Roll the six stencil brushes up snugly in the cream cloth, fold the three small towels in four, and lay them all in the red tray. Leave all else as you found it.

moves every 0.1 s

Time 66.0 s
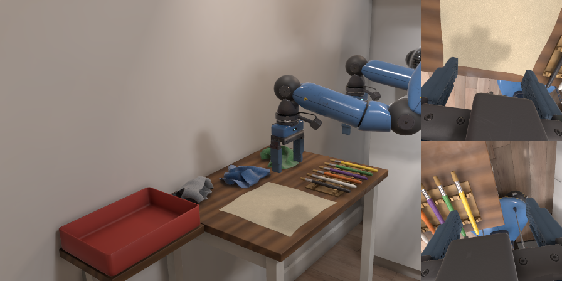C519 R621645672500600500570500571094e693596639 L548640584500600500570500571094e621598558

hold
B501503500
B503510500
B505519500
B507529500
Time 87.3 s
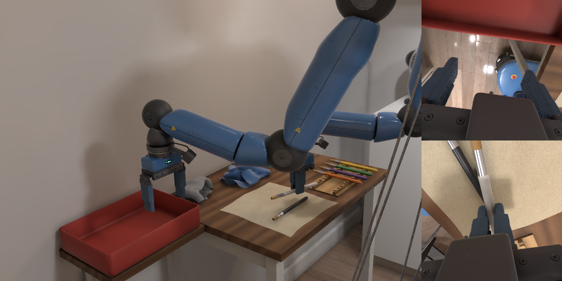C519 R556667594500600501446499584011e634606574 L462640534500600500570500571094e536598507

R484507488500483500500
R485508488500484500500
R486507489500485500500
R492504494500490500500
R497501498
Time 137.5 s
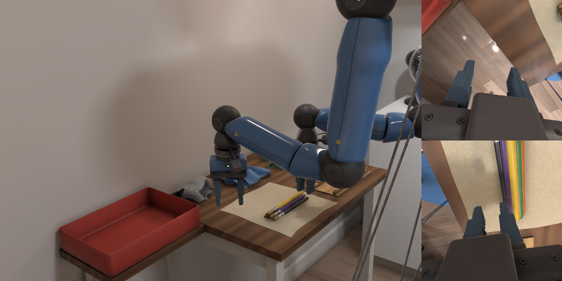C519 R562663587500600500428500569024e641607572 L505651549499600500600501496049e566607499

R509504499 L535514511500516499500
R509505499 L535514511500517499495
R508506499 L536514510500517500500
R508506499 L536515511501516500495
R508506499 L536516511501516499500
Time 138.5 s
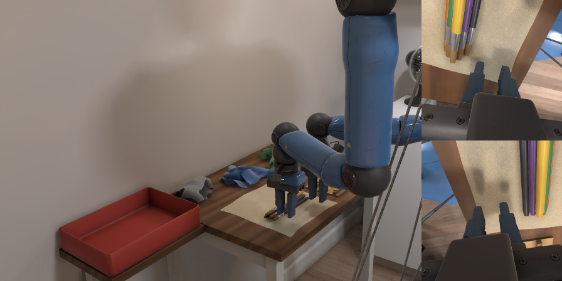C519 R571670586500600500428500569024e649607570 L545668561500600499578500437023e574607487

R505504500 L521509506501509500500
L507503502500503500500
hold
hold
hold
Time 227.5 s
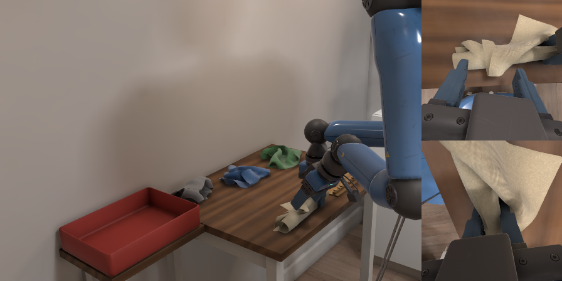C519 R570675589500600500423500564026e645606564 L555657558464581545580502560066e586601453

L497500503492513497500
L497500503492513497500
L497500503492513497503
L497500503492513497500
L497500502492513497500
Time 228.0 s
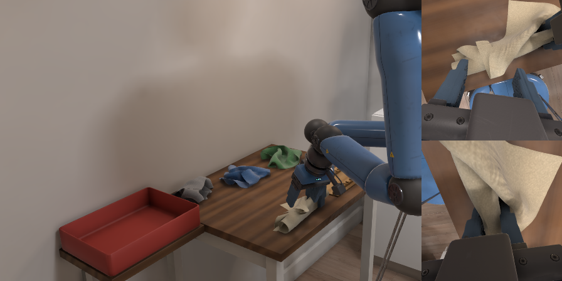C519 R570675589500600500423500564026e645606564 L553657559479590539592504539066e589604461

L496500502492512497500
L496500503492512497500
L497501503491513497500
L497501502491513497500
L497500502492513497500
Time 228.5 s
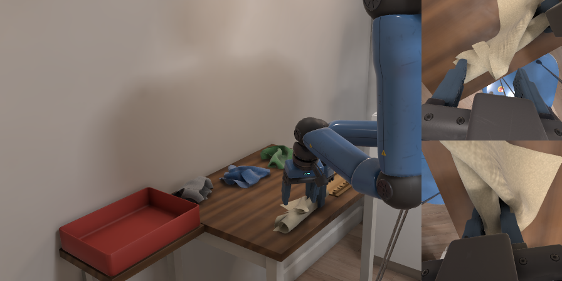C519 R570675589500600500423500564026e645606564 L552657561495596527599502512069e587606472

L496500502492512497500
L497500503493513499500
L497500503495515501503
L498500502496515501500
L498501502495515501500
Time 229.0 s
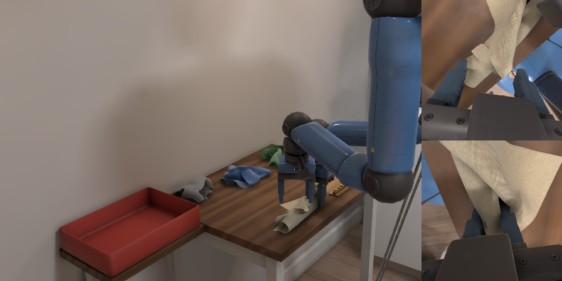C519 R570675589500600500423500564026e645606564 L550657562502599516599501485069e583607481

L498501503495515502500
L498501502496515502500
L498500502496515501500
L498501503496515501500
L498501503496515502500
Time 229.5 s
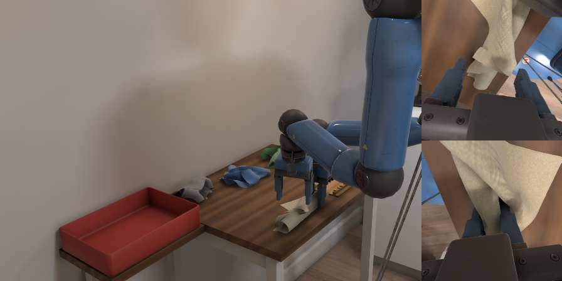C519 R570675589500600500423500564026e645606564 L549658563502600508592501460072e580607487

L498501502495515502500
L498501502495515501500
L498500503496514501500
L499500502498509501500
hold
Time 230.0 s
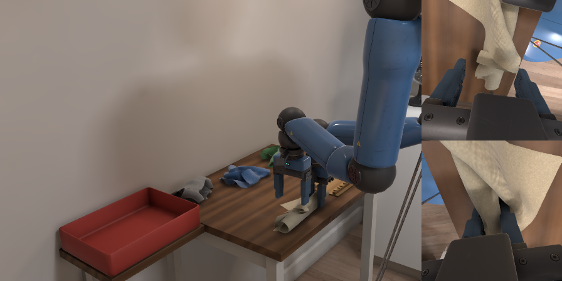C519 R570675589500600500423500564026e645606564 L548658565500600499577499436072e579607492

hold
L501503497505499496506
L501506495510499492510
L501507495512499491500
L501507496512499491514
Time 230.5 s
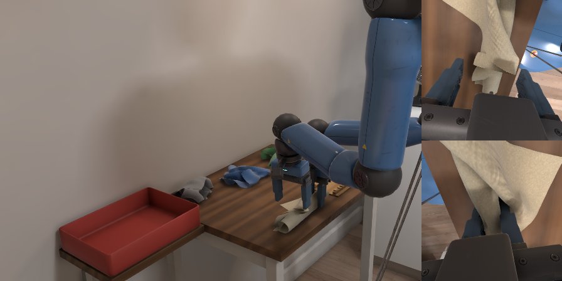C519 R570675589500600499423500564026e645606564 L548660563508599509577500436079e581607486

L502508497512498490500
L502508498511498491500
L501512499507499495500
L500516500
L500518500
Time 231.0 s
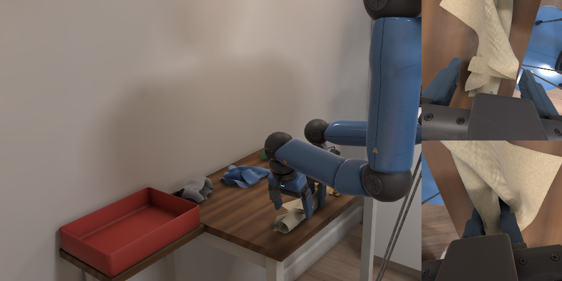C519 R570675589500600500423500564026e645606564 L549665562521594527578500438086e583607482

L500517500
L500516499500500500500
L500513499
L500507500
L500502500
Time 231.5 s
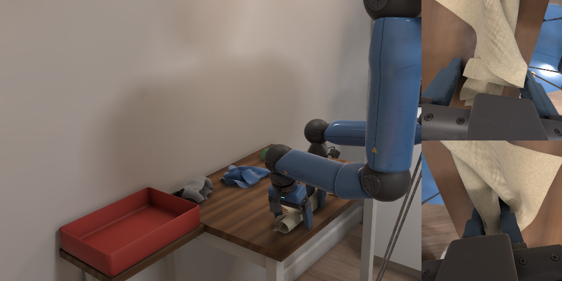C519 R570675589500600500423500564026e645606564 L549674562521594527578500438086e583607482

hold
L500500500500500500497
hold
hold
hold
L500500500500500500497
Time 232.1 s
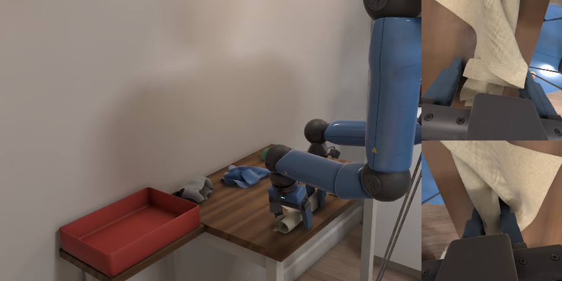C519 R570675589500600500423500564026e645606564 L549674562521594527578500438083e583607482

hold
L500500500500500500497
hold
L500500500500500500497
hold
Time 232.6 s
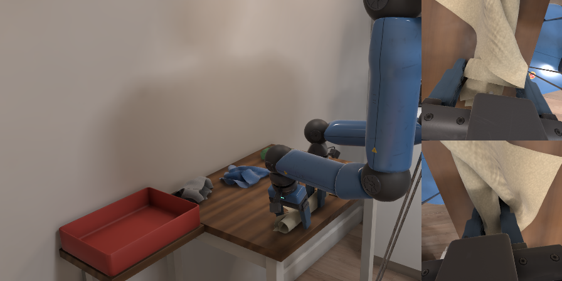C519 R570675589500600500423500564026e645606564 L549674562521594527578500438074e583607482

L500500500500500500497
hold
L500499500500500500497
hold
L500500500500500500497
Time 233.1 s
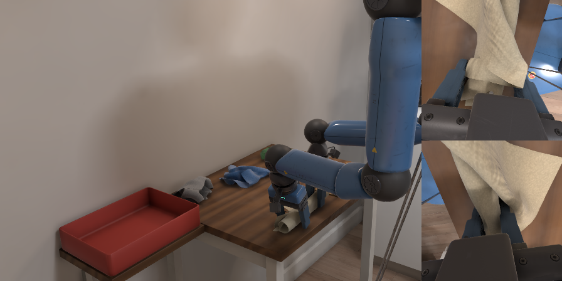C519 R570675589500600500423500564026e645606564 L549674562521594527578500438068e583607482

hold
hold
hold
L500500500500500500497
hold
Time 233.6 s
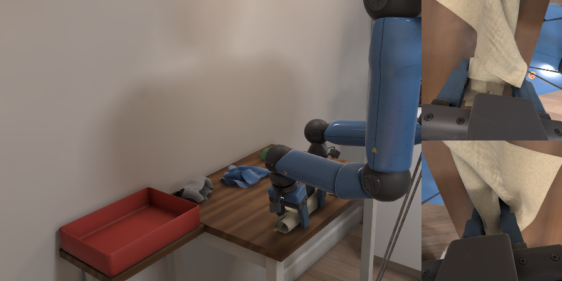C519 R570675589500600500423500564026e645606564 L549674562521594527578500438062e583607482

L500500500500500500497
hold
L500500500500500500497
hold
hold
hold
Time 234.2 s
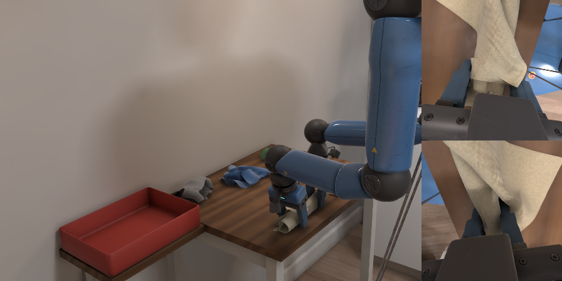C519 R570675589500600500423500564026e645606564 L549674562521594527578500438056e583607482

L500499500500500500497
hold
L500500500500500500497
hold
L500500500500500500497
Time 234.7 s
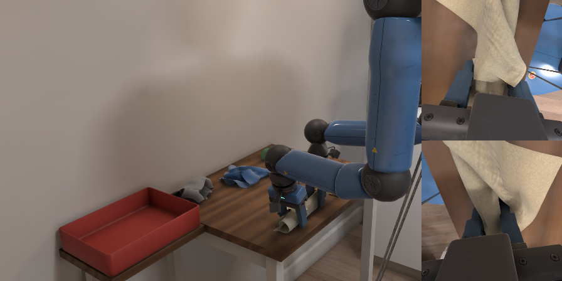C519 R570675589500600500423500564026e645606564 L549674562521594527578500438047e583607482

hold
L500500500500500500497
hold
hold
hold
L500500500500500500497
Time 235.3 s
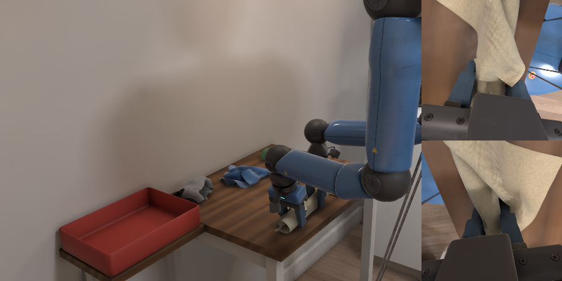C519 R570675589500600500423500564026e645606564 L549674562521594527578500438044e583607482

hold
L501500500500500500497
hold
L500499500
L500499500500500500497
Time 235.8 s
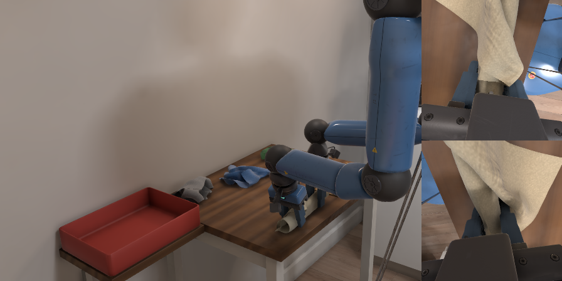C519 R570675589500600500423500564026e645606564 L549674562521594527578500438036e583607482

hold
L500500500500500500497
hold
L500500500499500500497
hold
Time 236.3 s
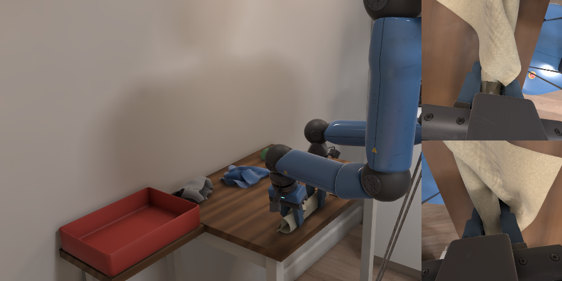C519 R570675589500600500423500564026e645606564 L549674562521594526578500438030e583607482

hold
L500500500500500500497
hold
hold
hold
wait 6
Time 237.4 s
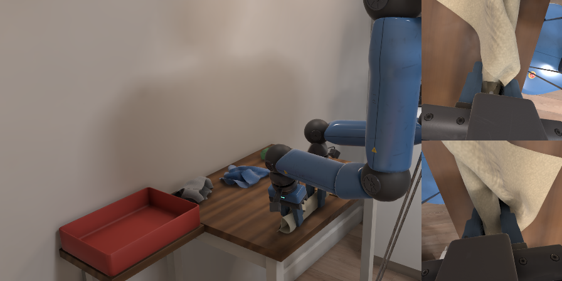C519 R570675589500600500423500564026e645606564 L549674562521594526578500438028e583607482

hold
L501500500500500500497
hold
hold
hold
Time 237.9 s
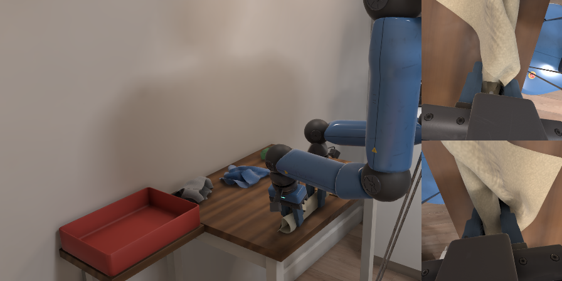C519 R570675589500600500423500563026e645606564 L549674562521594527579500438025e583607482

hold
hold
L500500499500500500497
hold
hold
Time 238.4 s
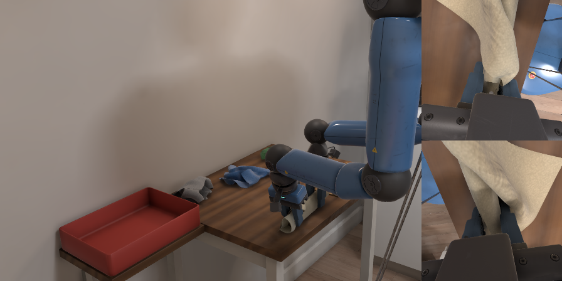C519 R570675589500600500423500564026e645606564 L549674562521594527579500438025e583607482

hold
hold
hold
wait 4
R500499501500501500504
R500497501500501500510
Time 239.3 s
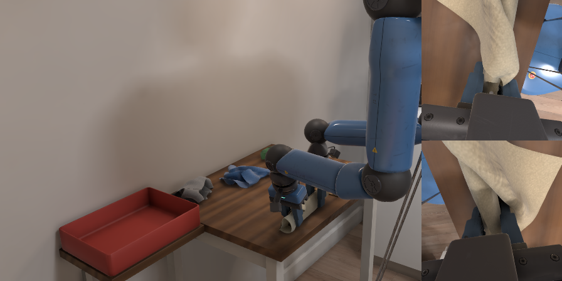C519 R570675589500600499423500564026e645606564 L549674562521594527579500438025e583607482

R500496501
R499493501501501500511
R499488501 L500500500
R500482500 L500500501500501500497
R500478501
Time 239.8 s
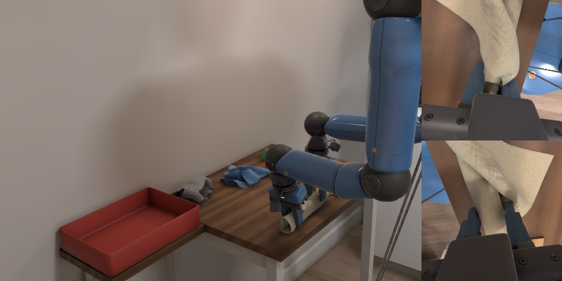C519 R570668589500600500424499565037e646606564 L549674562521594526578500438024e583607482

R500477501 L500500500
R500479501
R499483501499500499506
R493490501500502499500
R486498501500504500512
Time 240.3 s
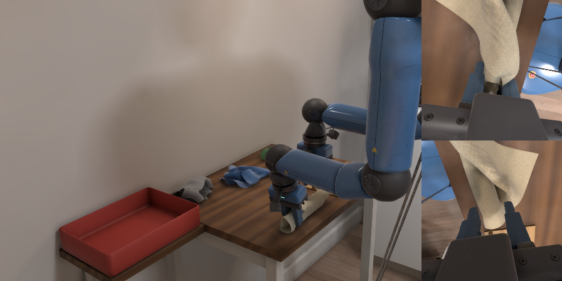C519 R568659590500600500425500566037e644606565 L549674562521594526578500437023e583607482

R481502501500505500500
R478503501500505500513
R475503501500505500500
R475503501500505500500
R485502500
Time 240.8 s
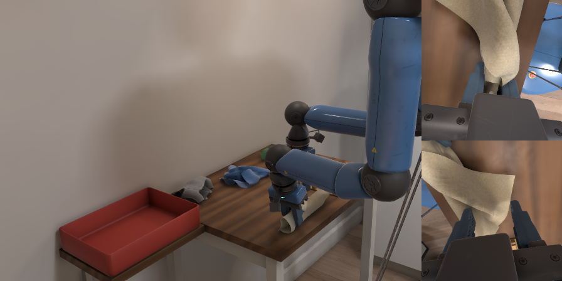C519 R556661590501600500431500572053e633603568 L549674562521594526578500437023e583607482

hold
R500500500
hold
hold
R494508497500502501497
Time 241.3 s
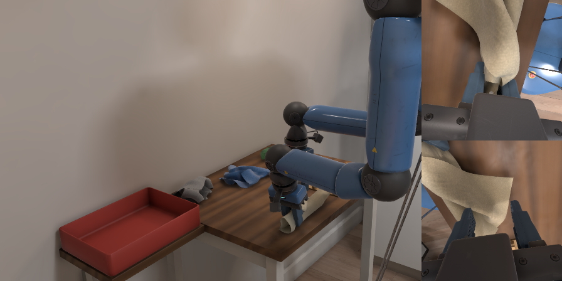C519 R555661591500600500431500573053e632603568 L549674562521594526578500437023e583607482

R489517495500504501495
R489520495500504500500
R491518496500504500500
R494514497
R498510498
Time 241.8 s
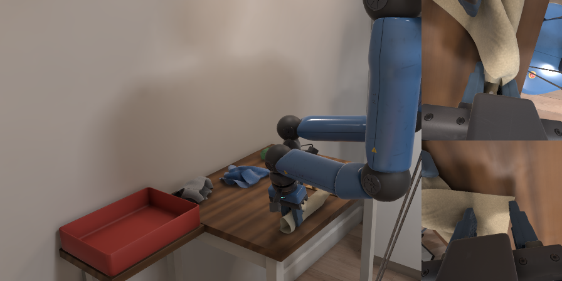C519 R550671588500600500436500577048e627601568 L549674562521594526578500437023e583607482

R500509499
R500508500
R500507500
R500506500
hold
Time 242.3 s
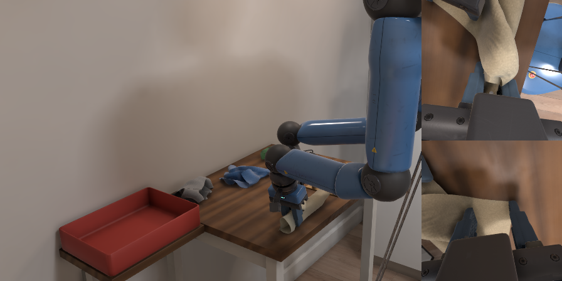C519 R550675588500600500436500577048e626601569 L549674562521594526578500437023e583607482

R500501500
hold
hold
hold
hold
R500501500
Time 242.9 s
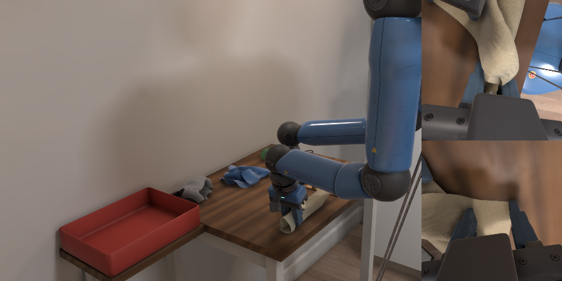C519 R550675588500600500436500577048e626601569 L549674562521594526578500437023e583607482

R500502500
hold
R500501500
R500502500500500500495
R501502499
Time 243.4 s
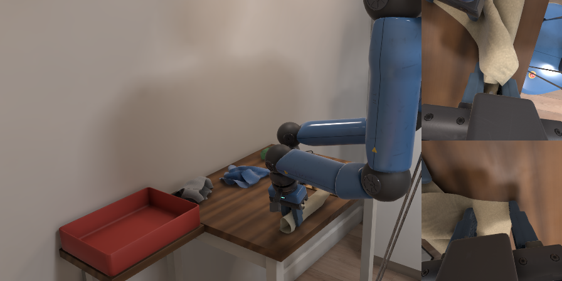C519 R550676588500600500436500577048e626601569 L549674562521594526578500437023e583607482

R502502499500500500494
R502502498
R502503498500500500494
R503503498
R503502498500500500494
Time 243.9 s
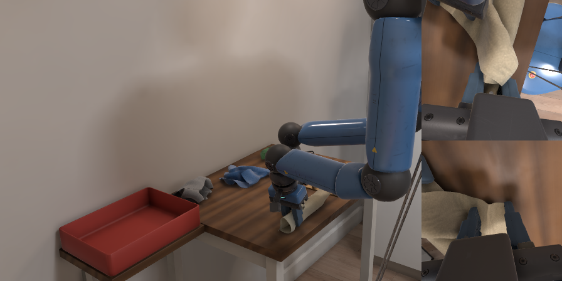C519 R550676587499600500436500577036e627601568 L549674562521594526578500437023e583607482

R503502498
R503502498500500500496
R503503497
R503503498500500500496
R503503498
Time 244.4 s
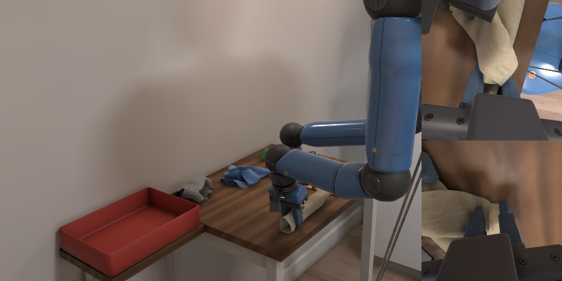C519 R551676586499600500436499577022e628602568 L549674562521594526578500437023e583607482

R503503498500500499495
R503502498
R503502498500500500496
R503503498
R503503498499500500496
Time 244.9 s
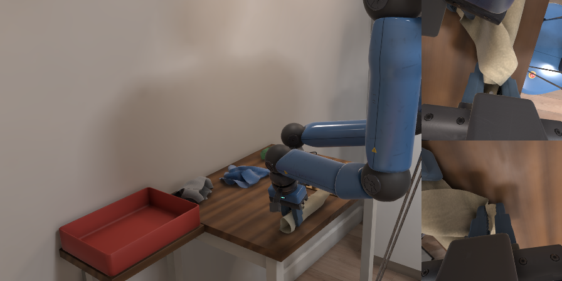C519 R552676586499600500436499577014e629602567 L549674562521594526578500437023e583607482

R504503498
R504503498500500499497
R504503498
R503503498500500500497
R504503497
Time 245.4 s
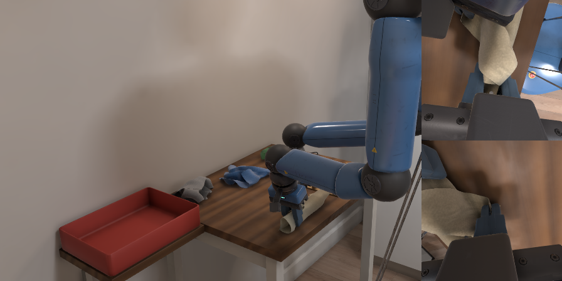C519 R553676585499600500436499577002e630602567 L549674562521594526578500437023e583607482

hold
hold
R502502499
R502502499499500499504
hold
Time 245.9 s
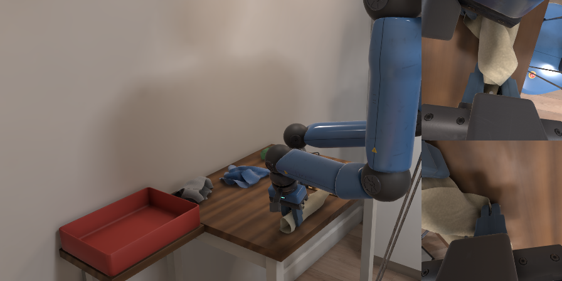C519 R554676584499600500436500577002e631603567 L549674562521594526578500437023e583607482

hold
hold
hold
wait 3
R502494501500503499500
R503486503500506499500
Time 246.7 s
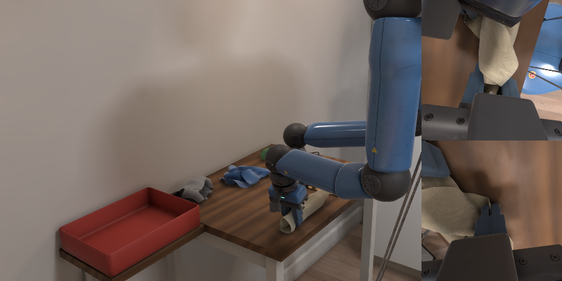C519 R554676584500600500436500577002e631603567 L549674562521594526578500437023e583607482

R502481505501507500500
R502481506501508500500
R503484506500512499500
R504487507500516499500 L500500500500500500505
R504488508500517500500
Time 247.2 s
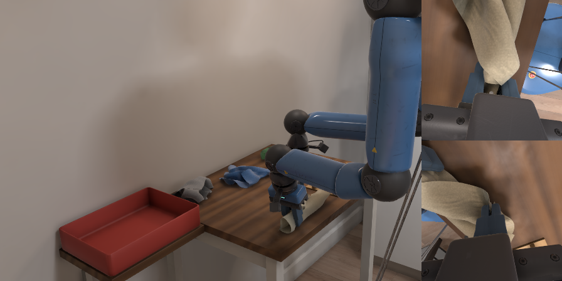C519 R555666588500600500455500589002e632603567 L549674562521594526578500437023e583607482

R505489509500517500500 L500500500500500500508
R505489509500518500500
R505490508500517500500
R505492506500516501500
R504494505500514503500 L500500500
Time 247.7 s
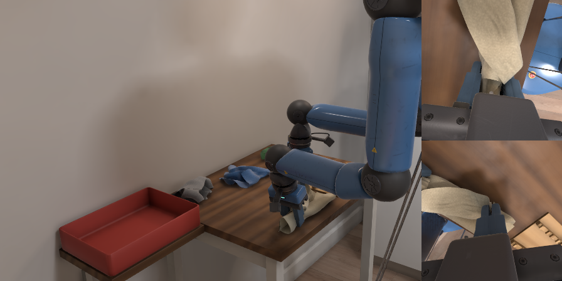C519 R558660592500600500486500599002e635604568 L549674562521594526578500437031e583607482

R504495504500513504500
R505495504501514504500
R505495504501514504500
R504495504500513503500
R504496504500513503500
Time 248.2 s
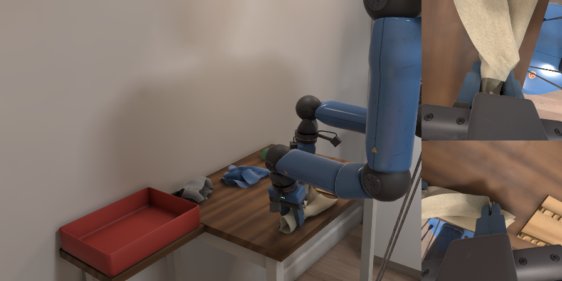C519 R560658594493600502509499600002e640605567 L549674562521594526578500437031e583607482

R505496503501514504500
R505497503501514504500
R505497502500512503500
R503498501500507502500
R501499501500503501500
